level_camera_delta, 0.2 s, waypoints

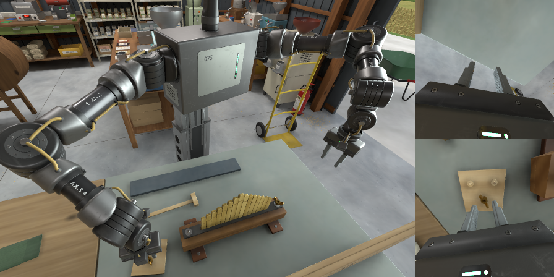R -181 707 194, 0 100 0, 97 0 25, 32. L 500 547 489, 0 100 -1, -56 0 83, 44. Base. Camera 769, 2 67 74, 100 -3 0

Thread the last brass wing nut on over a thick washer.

R498510500500500500500 L501501500 B500500500
